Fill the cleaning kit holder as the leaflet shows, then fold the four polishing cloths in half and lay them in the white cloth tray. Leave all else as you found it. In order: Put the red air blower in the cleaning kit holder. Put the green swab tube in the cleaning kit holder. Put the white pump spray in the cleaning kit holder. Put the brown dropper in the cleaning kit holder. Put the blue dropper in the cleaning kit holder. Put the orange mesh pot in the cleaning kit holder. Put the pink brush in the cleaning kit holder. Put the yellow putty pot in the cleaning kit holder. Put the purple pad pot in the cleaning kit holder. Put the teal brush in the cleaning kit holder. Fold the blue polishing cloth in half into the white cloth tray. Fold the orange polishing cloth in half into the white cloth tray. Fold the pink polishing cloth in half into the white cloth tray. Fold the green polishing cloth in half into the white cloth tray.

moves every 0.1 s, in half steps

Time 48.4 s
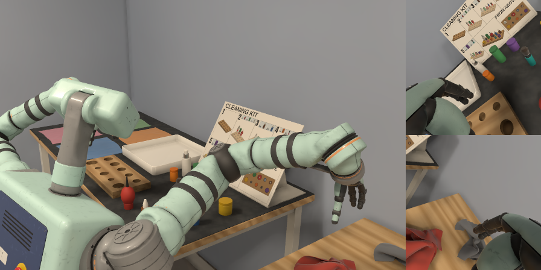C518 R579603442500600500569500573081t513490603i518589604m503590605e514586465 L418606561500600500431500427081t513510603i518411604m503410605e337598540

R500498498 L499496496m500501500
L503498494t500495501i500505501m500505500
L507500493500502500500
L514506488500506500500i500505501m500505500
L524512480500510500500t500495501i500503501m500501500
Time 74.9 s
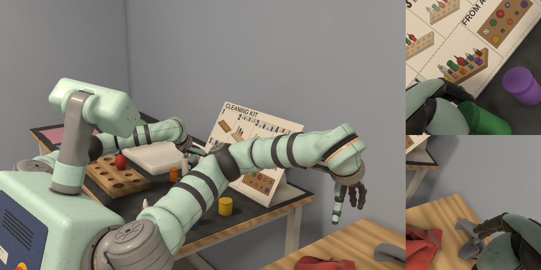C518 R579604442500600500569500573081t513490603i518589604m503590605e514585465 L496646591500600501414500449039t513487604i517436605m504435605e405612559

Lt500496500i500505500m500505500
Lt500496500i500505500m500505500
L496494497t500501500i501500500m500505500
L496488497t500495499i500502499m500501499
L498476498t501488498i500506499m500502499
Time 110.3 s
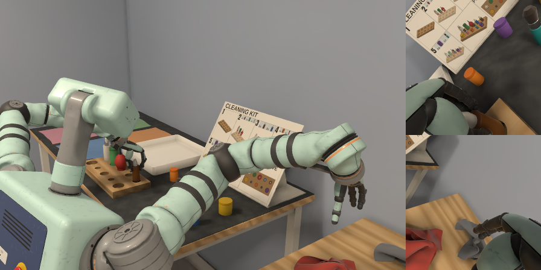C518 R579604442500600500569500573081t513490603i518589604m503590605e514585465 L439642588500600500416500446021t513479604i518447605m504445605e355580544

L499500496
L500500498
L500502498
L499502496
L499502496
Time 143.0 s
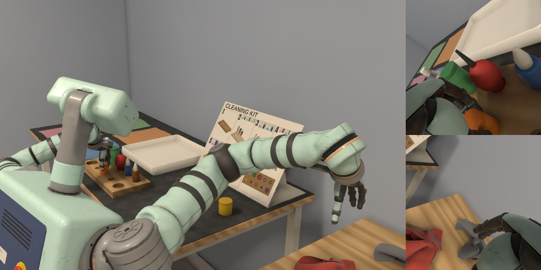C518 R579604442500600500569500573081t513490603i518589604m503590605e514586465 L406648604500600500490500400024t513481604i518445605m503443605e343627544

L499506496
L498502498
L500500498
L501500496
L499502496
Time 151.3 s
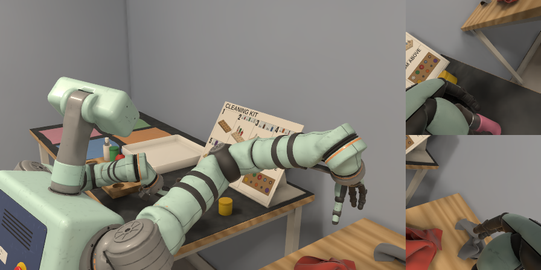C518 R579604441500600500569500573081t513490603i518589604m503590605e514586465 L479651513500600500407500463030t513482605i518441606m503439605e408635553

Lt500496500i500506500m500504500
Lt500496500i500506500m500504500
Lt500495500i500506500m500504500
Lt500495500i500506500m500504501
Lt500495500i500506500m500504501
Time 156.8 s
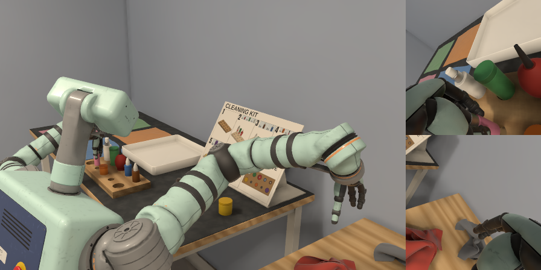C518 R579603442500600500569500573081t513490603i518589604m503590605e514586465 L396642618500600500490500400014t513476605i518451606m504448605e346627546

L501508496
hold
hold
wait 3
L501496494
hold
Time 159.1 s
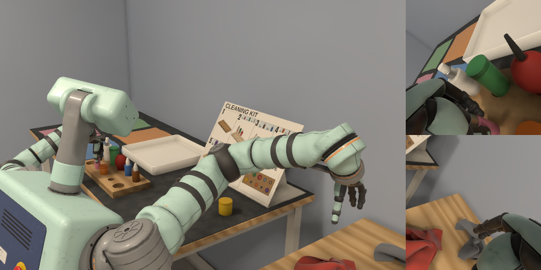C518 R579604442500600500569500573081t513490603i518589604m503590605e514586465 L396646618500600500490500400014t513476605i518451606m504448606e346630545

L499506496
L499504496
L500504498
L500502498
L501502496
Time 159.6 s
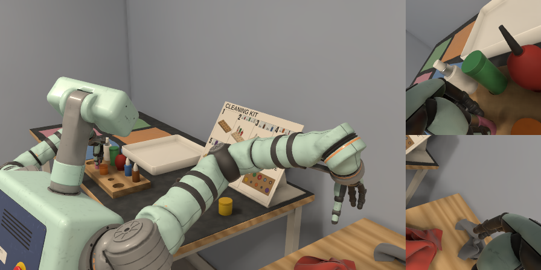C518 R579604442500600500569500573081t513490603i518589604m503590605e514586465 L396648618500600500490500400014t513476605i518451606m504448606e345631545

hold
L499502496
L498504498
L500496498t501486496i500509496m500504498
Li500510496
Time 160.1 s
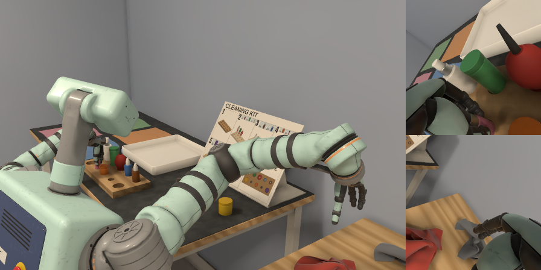C518 R579604441500600500569500573081t513490603i518589604m503590605e514586465 L397648618500600500490500400014t513476605i518452606m504448606e345631545

hold
Li499508497
Lt502486496
hold
L498496498t502488497i499506498
Lt501495499i499503499m500502499
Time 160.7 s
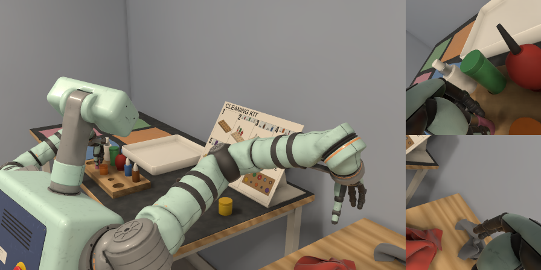C518 R579604442500600500569500573081t513490603i518589604m503590605e514586465 L396648618500600500490500400013t512476605i519453605m503447605e345631545

Lt500501500i500499500m500499500
Lt500501500
Lt500502500i500499500m500498500
Lt500502500i500498500m500498500
Lt500504500i500495500m500495500
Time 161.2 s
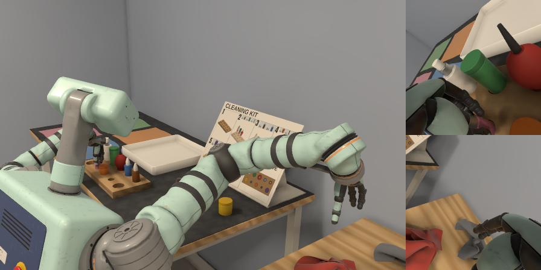C518 R579604442500600500569500573081t513490603i518589604m503590605e514586465 L396648618500600500490500400019t512479605i519450605m503445606e345631545

Lt500509500i500486500m500491500
Lt500510500i499484500m500489500
Lt500507500
hold
hold
hold
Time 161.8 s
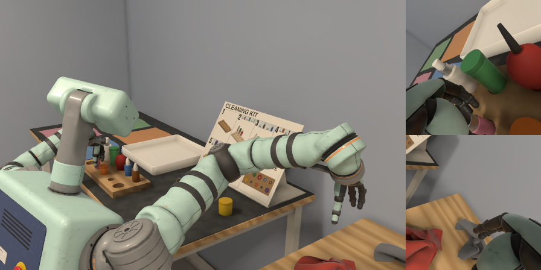C518 R579604442500600500569500573081t513490603i518589604m503590605e514586465 L396648618500600500490500400043t512488605i518433605m503433606e345631545

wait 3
L501490496t501503500i500497500m500497500
L501480496t501509500i500491500m500491500
L498466498t500512500i500488500m500488500
L498452498
L499434496
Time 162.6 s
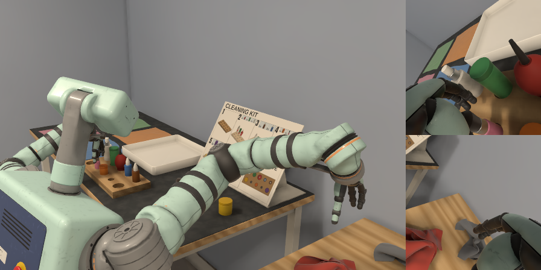C518 R579604442500600500569500573081t513490603i518589604m503590605e514586465 L396642618500600500490500400064t512499605i518422606m503422606e345627546

L501422494
L511424482500504500500
L522434465500508500500
L536458445500512500500e500478502
L545482431500516500500e500496500
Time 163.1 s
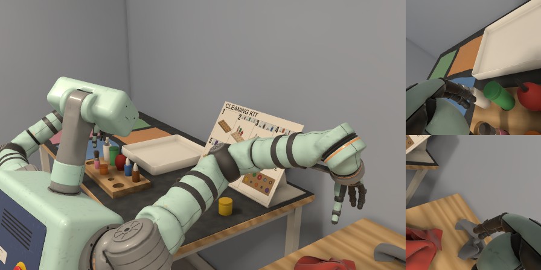C518 R579604442500600500569500573081t513490603i518589604m503590605e514586465 L401625611500600501485501401067t512501605i518421605m503421606e345616547

L549494427498518500500
L551498428498518498500
L553498428498516498500
L557498431498516500500e511482508
L562498434498518500500e520484514
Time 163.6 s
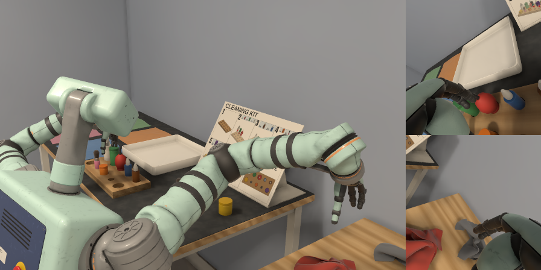C518 R579603442500600500569500573081t513490603i518589604m503590605e514586465 L416625592500600501469500405067t512501605i518421605m503421606e345613547

L566496438498522500500e527484517
L567496443498522498500e535492520
L568496445498522498500e541498523
L572498448498522498500e554508528
L574496448500522498500e564514529
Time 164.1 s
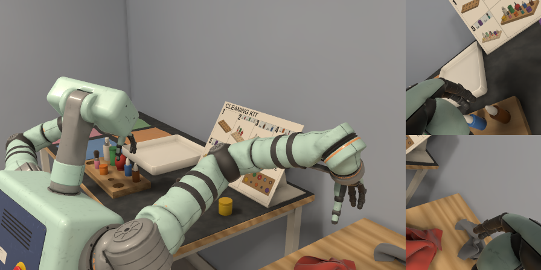C518 R579603442500600500569500573081t513490603i518589604m503590605e514586465 L435625577499600500451500413067t512501605i518421605m503421606e354609553

L574496448500522498500e570520528
L574498446498522498500e579522526
L574498448498520498500e575522523
L572496448500520498500e580516518
L572496448500522498500e583516512
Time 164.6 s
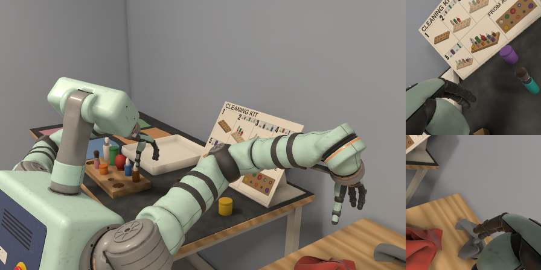C518 R579604442500600500569500573081t513490603i518589604m503590605e514586465 L455625563500600500435500424067t512501605i518421605m503421606e374613559

L572494448500522498500e582514508
L572498450500520500500e582516504
L572498450500520500500e584518498
L573500454498522498500
L576504460500522498500
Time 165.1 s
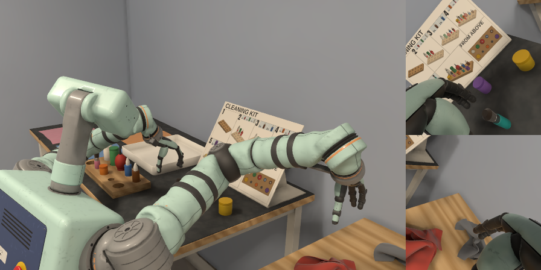C518 R579604442500600500569500573081t513490603i518589604m503590605e514585465 L476625550499600500421499439067t512501605i518421605m503421606e396616560

L577508467500518498500
L580512473500512498500e581530478
L580518482500510498500e578534473
L582520486500510498500e573532468
L581520490500510498500
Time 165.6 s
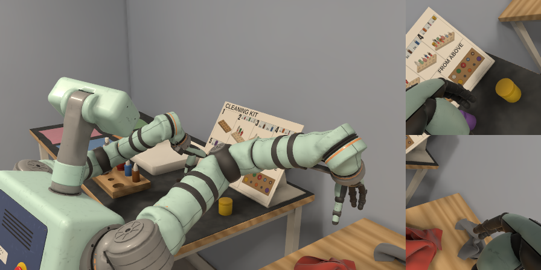C518 R579604442500600500569500573081t513490603i518589604m503590605e514586465 L499630543499600500414499450067t512501605i518421605m503421606e418622553

L579522491500510498500
L577526491501512496500
L572534492501512496500
L549550496
L525564498
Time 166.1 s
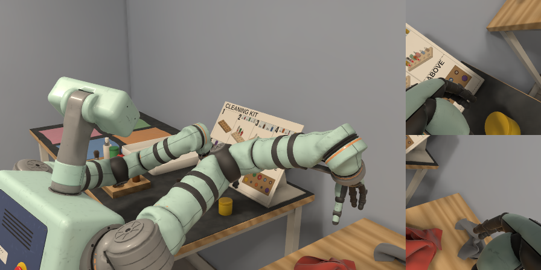C518 R579604441500600500569500573081t513490603i518589604m503590605e514585465 L519640541499600500409499458067t512501605i518421605m503421606e432627544

L508562501
L500548502
L498532500
L496518499
L496506499
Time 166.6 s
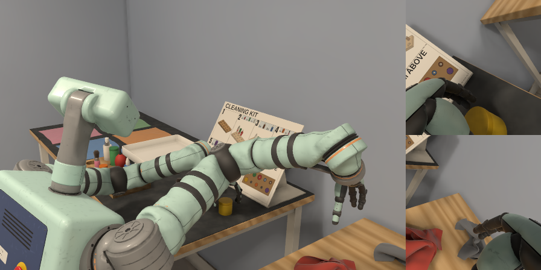C518 R579604441500600500569500573081t513490603i518589604m503590605e514585465 L521652541500600500409500458067t512501605i518421605m503421606e430634543

hold
L498498500
hold
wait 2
L496496501
L494496501
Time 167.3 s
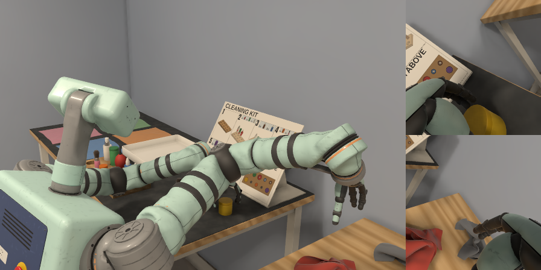C518 R579604441500600500569500573081t513490603i518589604m503590605e514585465 L520652542500600500409500458067t512501605i518421605m503421606e430634543

hold
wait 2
Lt500497500i500505500m500504500
hold
Lm500505500
Lt500497500i500505500m500505500
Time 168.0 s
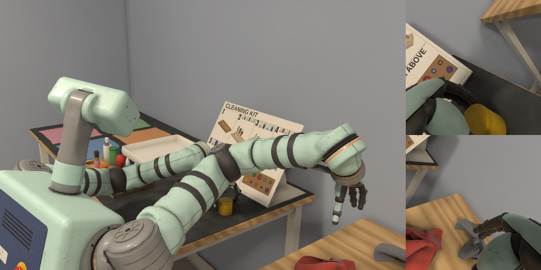C518 R579604441500600500569500573081t513490603i518589604m503590605e514585465 L520652541500600500409500458060t512498605i518426605m503425606e430634543

Li500505500m500505500
Lt500497500i500505500m500505500
Lt500497500i500505500m500505500
Li500505500m500505500
Lt500497500i500505500m500505500
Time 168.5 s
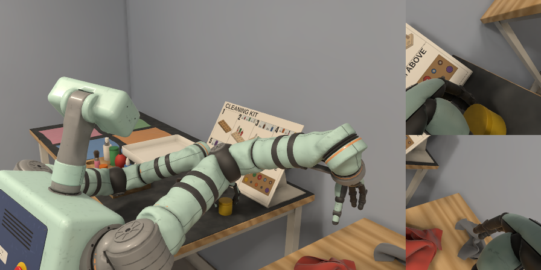C518 R579604441500600500569500573081t513490603i518589604m503590605e514585465 L520652541500600500409500458048t512494605i518434605m503433606e430634543

Lt500497500i500505500m500506500
Li500505500m500506500
Lt500497500i500505500m500506500
Lt500497500i500505500m500506500
Lt500501500i500506500m500501500
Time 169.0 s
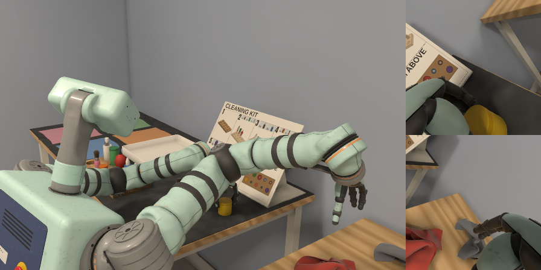C518 R579604441500600500569500573081t513490603i518589604m503590605e514585465 L520652542500600500409500458039t512492605i518440606m503440606e430634543

Lt500495499i500503499m500502499
Lt501488499i499506498m500503498
Lt501481498i499508498m500505498
Lt501483498i499509498
L498496500t501482497i500512497m501508498
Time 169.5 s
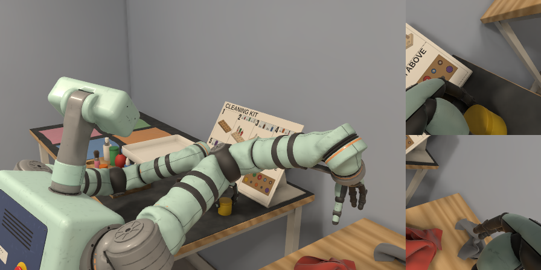C518 R579604441500600500569500573081t513490603i518589604m503590605e514585465 L520652542500600500409500458037t513490605i517440605m503440605e430634543

hold
hold
L498490498
L498480498
L496466499
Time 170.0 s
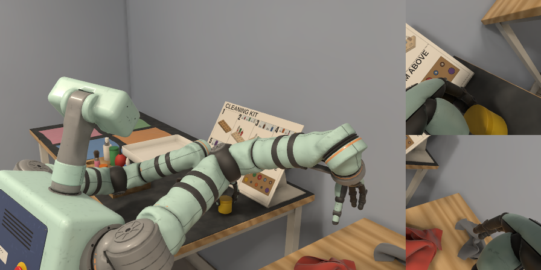C518 R579604441500600500569500573081t513490603i518589604m503590605e514585465 L520650541500600500409500458037t513490604i518441605m504441605e430633543

L496452499
L498434500
L496424499
L489420502
L478420508
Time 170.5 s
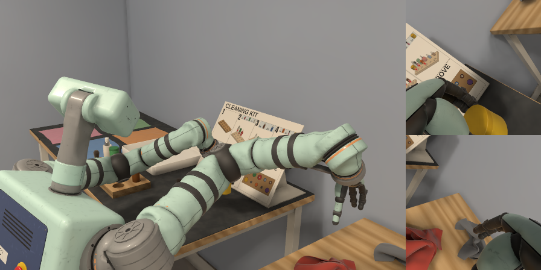C518 R579604441500600500569500573081t513490603i518589604m503590605e514585465 L519631542500600500409500458037t513490604i518441605m504441605e433623544

L460434519500494500500
L442454528500488500500
L429474532500486500500
L424488538500486502500
L424496538500486502500e443508527
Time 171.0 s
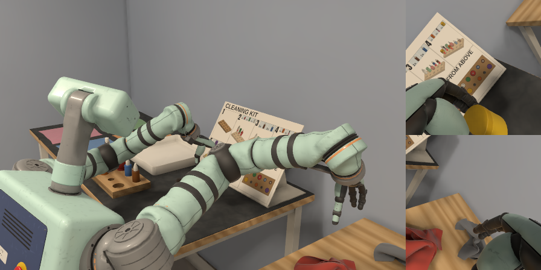C518 R579604441500600500569500573081t513490603i518589604m503590605e514585465 L502623551500600500414501448037t513490604i518441605m504441605e422618552

L424496538500484500500e441508524
L424496538500486502500e437504524
L424496538500486502500e435500521
L424496538500486502500e434500517
L422496537498486502500e433500513
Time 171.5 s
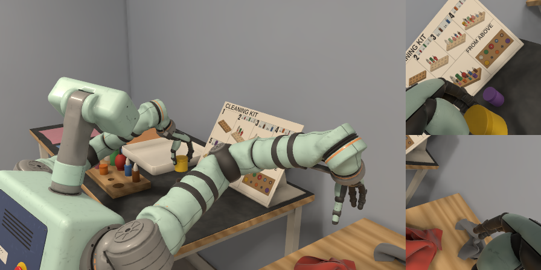C518 R579604442500600500569500573081t513490603i518589604m503590605e514585465 L482623562501600500422501437037t513490604i518441605m504441605e403618559

L424496538498486502500
L424498538500486502500
L425498536500486502500
L425496536500486500500e435500499
L427494536500486500500e438502495
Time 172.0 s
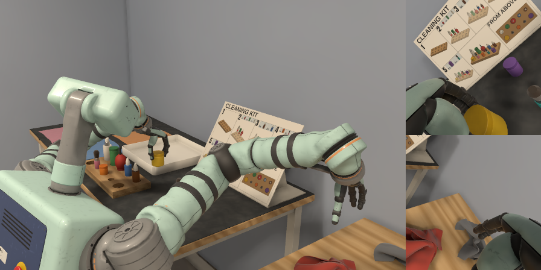C518 R579604442500600500569500573081t513490603i518589604m503590605e514585465 L461622572501600500431501427037t513490604i518441605m504441605e382617560

L427494536500484502500e440496494
L427496536500484502500
L427496536500486502500
L425494536502486502500
L425496536502486500500e448500483
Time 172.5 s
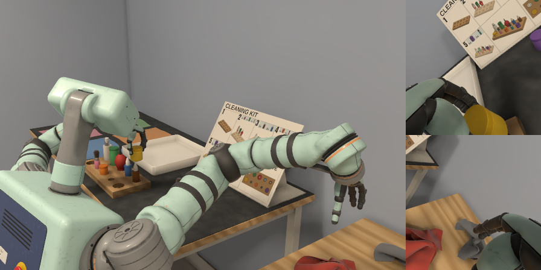C518 R579604442500600500569500573081t513490603i518589604m503590605e514585465 L440622583500600500442500418037t513490604i518441605m504441605e363614556

L426496538500486500500e452504482
L428496540500484502500e460500483
L430496543500484502500e466502484
L431498545500484502500e470508485
L435498547502484502500e480510488
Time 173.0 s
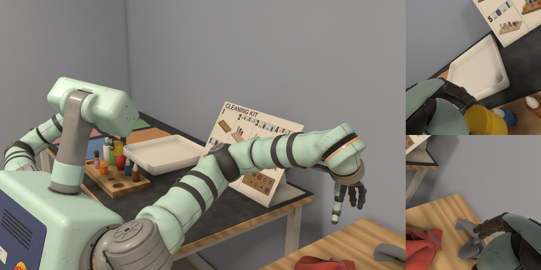C518 R579603442500600500569500573081t513490603i518589604m503590605e514586465 L421622596500600500455500411037t513490604i518441605m504441605e351615551

L438498552502486500500e487514492
L442498555500486500500e498514498
L443498557500484502500e504512501
L443498559502484502500e508508503
L445498557502484502500e511506506
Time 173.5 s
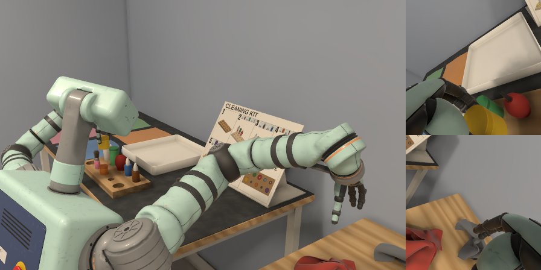C518 R579604442500600500569500573081t513490603i518589604m503590605e514585465 L404622612500600499467500405037t513490604i518441605m504441605e349618549

L445500557502484500500
L445500557502484500500
L445498557502484502500
L446502555502484502500
L456524545502486500500
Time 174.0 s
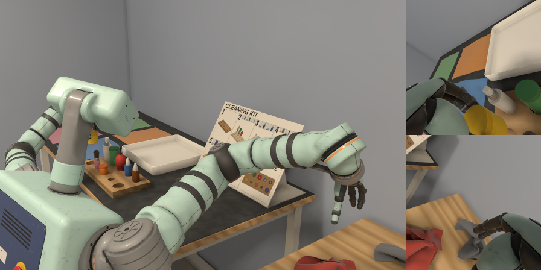C518 R579603442500600500569500573081t513490603i518589604m503590605e514586465 L389623629500600500482500402037t513490604i518441605m504441605e352617551

L470546533502490500500
L485564518
L495570503
L501562496e499544492
L501548494e505536495
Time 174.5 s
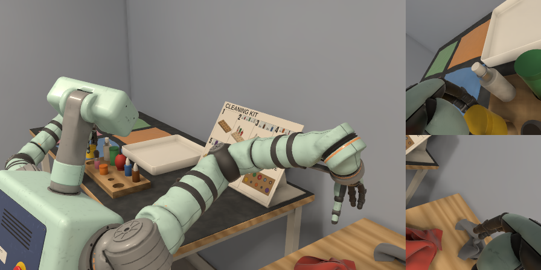C518 R579604442500600500569500573081t513490603i518589604m503590605e514586465 L386641632500600500485500401037t513490604i518441605m504441605e351626549

L501530496
L501516496
L501508496
hold
hold
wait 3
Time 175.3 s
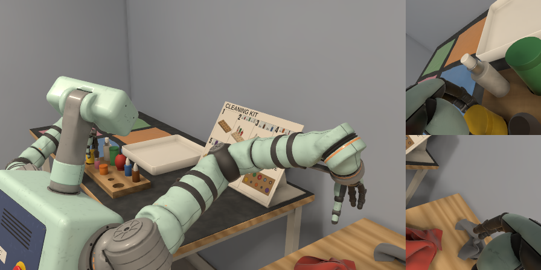C518 R579604442500600500569500573081t513490603i518589604m503590605e514585465 L386645632500600500485500401037t513490604i518441605m504441605e351629548

L501494494
hold
L501494496
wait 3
L499496496
L499498496
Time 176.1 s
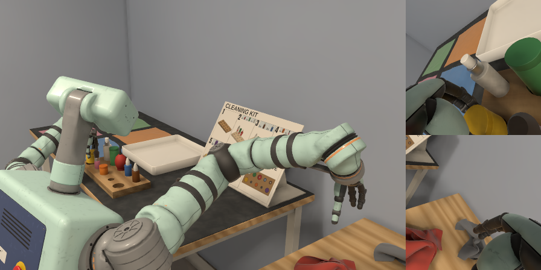C518 R579604442500600500569500573081t513490603i518589604m503590605e514585465 L386645632500600500485500401037t513490604i518441605m504441605e351629548

L499500496
L498500498
L498500498
L501500496
L501500496
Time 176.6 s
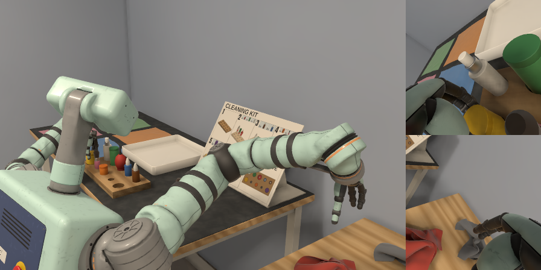C518 R579604442500600500569500573081t513490603i518589604m503590605e514585465 L386646632500600500485500401037t513490604i518441605m504441605e350630548

L499500496
L499502496
L500504498
L500504498
L501504496
